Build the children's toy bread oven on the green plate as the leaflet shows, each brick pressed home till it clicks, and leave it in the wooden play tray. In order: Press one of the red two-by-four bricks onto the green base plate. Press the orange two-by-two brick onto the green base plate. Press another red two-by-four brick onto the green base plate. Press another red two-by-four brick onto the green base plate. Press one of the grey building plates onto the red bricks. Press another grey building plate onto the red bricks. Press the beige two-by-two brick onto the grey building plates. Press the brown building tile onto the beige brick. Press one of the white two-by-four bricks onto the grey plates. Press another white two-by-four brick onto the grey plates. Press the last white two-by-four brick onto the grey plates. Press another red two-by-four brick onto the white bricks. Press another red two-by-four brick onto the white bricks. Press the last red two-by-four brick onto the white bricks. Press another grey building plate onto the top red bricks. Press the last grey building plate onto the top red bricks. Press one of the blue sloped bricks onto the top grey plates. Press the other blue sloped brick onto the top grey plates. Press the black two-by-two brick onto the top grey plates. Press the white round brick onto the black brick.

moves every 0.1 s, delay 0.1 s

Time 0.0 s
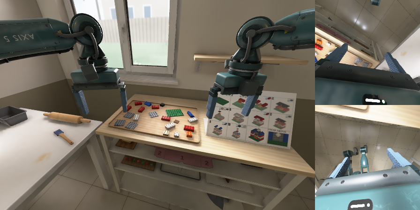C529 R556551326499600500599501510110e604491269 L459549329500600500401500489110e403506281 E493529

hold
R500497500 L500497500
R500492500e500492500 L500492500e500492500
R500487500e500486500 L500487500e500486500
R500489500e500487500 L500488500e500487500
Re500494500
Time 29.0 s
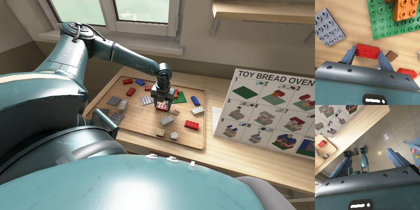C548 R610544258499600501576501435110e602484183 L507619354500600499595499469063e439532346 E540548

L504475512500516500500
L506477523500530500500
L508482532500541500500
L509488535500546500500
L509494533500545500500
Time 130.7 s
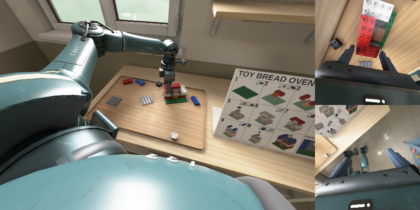C548 R610544258499600501576501435110e602484183 L513603379501600499513499401074e447531348 E540548

L473479515500517500500
L459485523500525500500
L450490528500531500500
L444494530500534500500
L444497530500535500500
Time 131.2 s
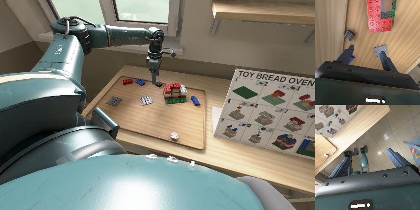C548 R610544258499600501576501435110e602484183 L492596391501600499469500405077e434531344 E540548

L445501530500535500500
L445505530500535501500
L445508530500535501500
L446511529500534500500
L449516527500532500500e501505500
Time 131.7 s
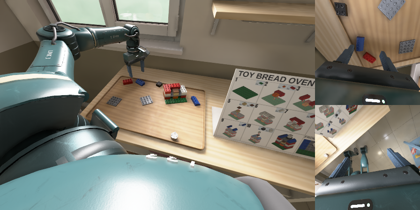C548 R610544258499600501576501435110e602484183 L464598406501600499420500440077e428534342 E540548

L455521524500529500500
L469524518501521500500
L481527510501513501500
L492521504
L497514502500502500500
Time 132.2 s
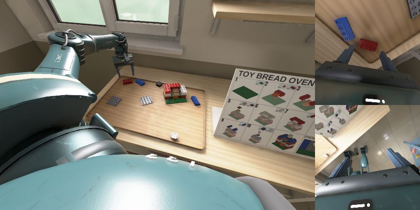C548 R610544258499600501576501435110e602484183 L449610414500600499405500468077e431539343 E540548

L501506501
L501503500
hold
hold
hold
L501507500
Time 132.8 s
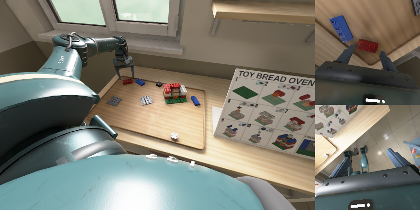C548 R610544258499600501576501435110e602484183 L449612414501600499405500469077e432540344 E540548

L501514500
L501518499
L500516500
L500511500
L500506500
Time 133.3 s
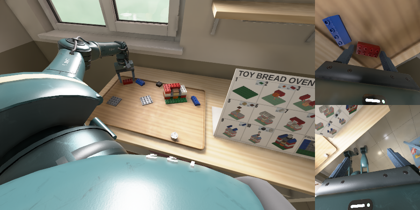C548 R610544258499600501576501435110e602484183 L450619414501600499405500469077e434543344 E540548

L500503500
L500501500
hold
L500499500500500500478
hold
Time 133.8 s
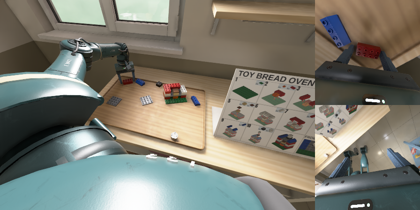C548 R610544258499600501576501435110e602484183 L450620414501600499405500469073e434543344 E540548

L500500500
hold
hold
hold
L501489500500500500490
L503476499500499500500
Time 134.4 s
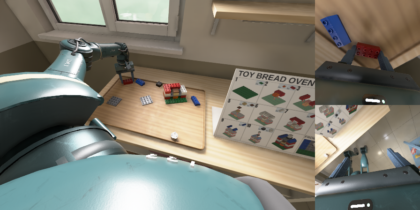C548 R610544258499600501576501435110e602484183 L450618414501600499405500469063e434542344 E540548

L515464495500493500500
L529460490500487500500
L542464485500482500500
L549472482500478500500
L554479481500475500500e511486504
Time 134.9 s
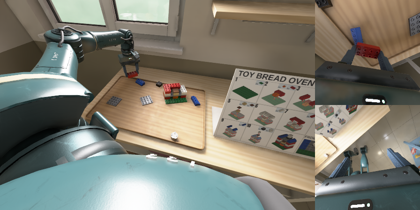C548 R610544259499600501576501435110e602484183 L466600408501600499415500447063e431535343 E540548

L556484481500474500500
L558487480500474500500
L558490479499474500500
L558493479500473500500
L558495479500473500500
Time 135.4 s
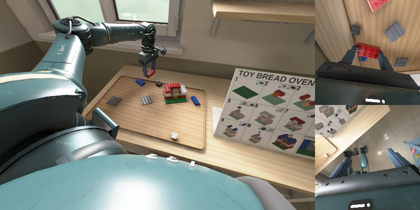C548 R610544258499600501576501435110e602484183 L495594398500600499448499415063e442530346 E540548

L558497479500473499500
L558498480500473499500e537494504
L557500480500474500500e541493502
L555501481500475500500
L548504483500477500500
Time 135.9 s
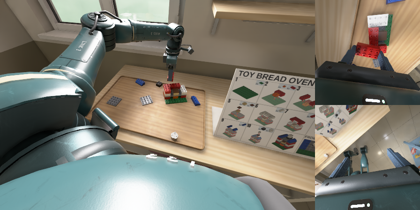C548 R610544259500600501576501435110e602484183 L524593387500600499492499400063e462527348 E540548

L540506486500481499500
L529509489500487499500
L518511493500492500500
L508511497500496500500
L502509500
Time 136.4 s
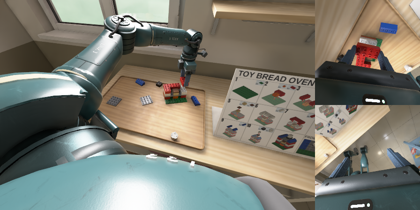C548 R610544258499600501576501435110e602484183 L538598382500600499514499401063e473530347 E540548

L499506501
hold
L500501500
hold
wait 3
L500503500500499500500
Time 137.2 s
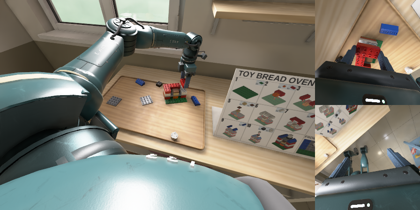C548 R610544258499600501576501435110e602484183 L538599382500600499514499401063e473531347 E540548

L500507499
L499510499
L499510500
L499509500
L499508500
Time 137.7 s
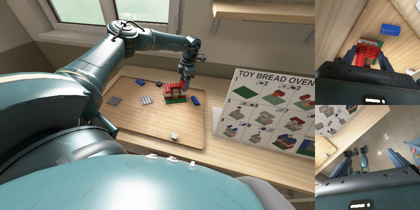C548 R610544258499600501576501435110e602484183 L538604382500600499515499401063e473533347 E540548

L499506500
L499504500
L500503500
L500502500
hold
hold
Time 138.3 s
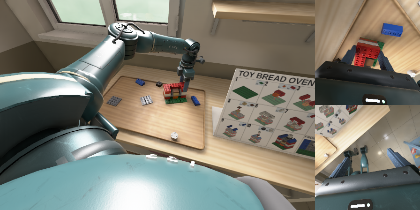C548 R610544259499600501576501435110e602484183 L537605382501600499515499401063e473533348 E540548

hold
L500506500
L500510500
L500514500
L500518500499500501500
hold
L499516499
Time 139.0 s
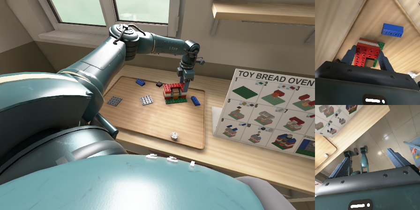C548 R610544259500600501576501435110e602484184 L538607383501600499515499401063e474535348 E540548

hold
hold
L500508500
L500501500500500501511
L500500500
L500499500500500500500
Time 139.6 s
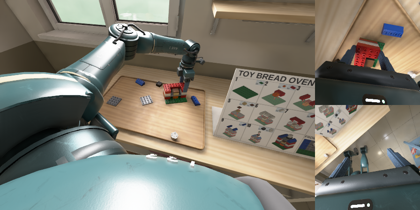C548 R610544258499600501576501435110e602484183 L537606382500600499515499401074e473534347 E540548

L500499499
hold
hold
hold
hold
L500490500
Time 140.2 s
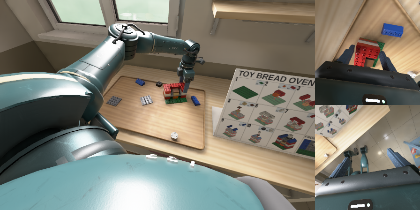C548 R610544259499600501576501435110e602484183 L537606382500600499515499401074e473534348 E540548

L500482500
L500479500
L497485499500500500503
L487490497500499500500
L474494495500497500500
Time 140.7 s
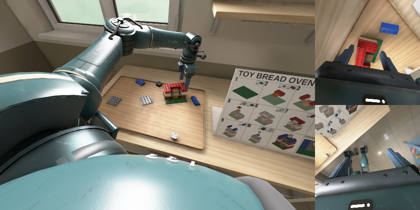C548 R610544258499600501576501435110e601484183 L535598381500600500515499401077e470530348 E540548

L459497491499495500500
L448499488499494500500e446493499
L443502487500494500500e442496495
L442504487500494500500e443499491
L442507486499494501500
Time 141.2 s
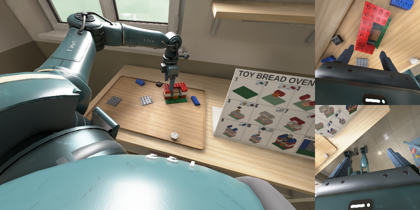C548 R610544258499600501576501435110e602484183 L510599376501600500525500403077e443528346 E540548

L443509487499494501500
L447513488499494500500
L454516489500495500500
L467520492500496501500
L480522495
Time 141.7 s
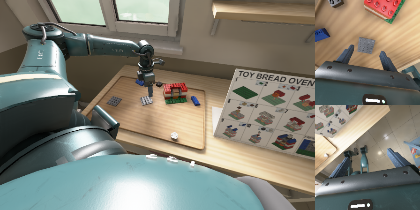C548 R610544258499600501576501435110e602484183 L485606370501600499534499406077e420533338 E540548

L491519498
L497513499
L500506500
hold
L500501501
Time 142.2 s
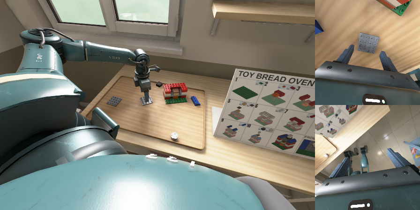C548 R610545258499600501576501435110e602484183 L483612369500600499535499406077e419534337 E540548

hold
hold
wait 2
L501508500
L501516501
L500520500
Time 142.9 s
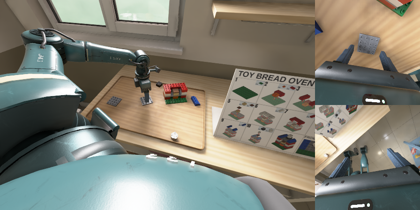C548 R610544258499600501576501435110e602484183 L483615370500600499535499406077e420535338 E540548

L500517500
L500512500
L500508500
L500504500
hold
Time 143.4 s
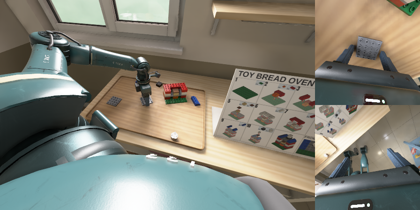C548 R610545258499600501576501435110e602484183 L483621370500600499535499406077e422536339 E540548

hold
L500500500500500500478
hold
hold
hold
hold
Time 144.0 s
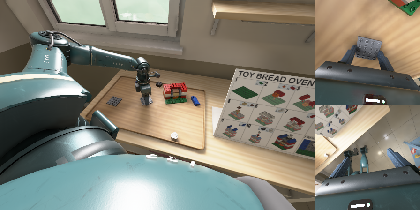C548 R610545258499600501576501435110e602484183 L483621370500600499535499406063e422536339 E540548

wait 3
L500488500
L502476500
L512462503500502499500e502487500
L523456507500504500500e512486506
L537460511500507500500e527486513
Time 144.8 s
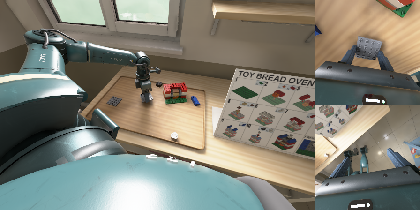C548 R610544258499600501576501435110e602484183 L486609371501600499533499406063e423532339 E540548

L546470513500508500500e540485517
L550480514500509500500
L548487513500508500500
L541495510500507500500
L532499509500506499500
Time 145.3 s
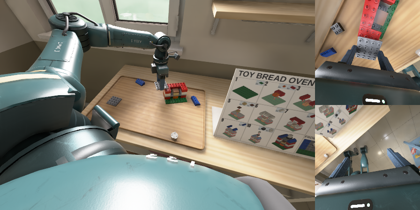C548 R610544258499600501576501435110e602484183 L509597377500600499519499402063e444527347 E540548

L521503506
L512505504501502500500
L505508501
L501509500
hold
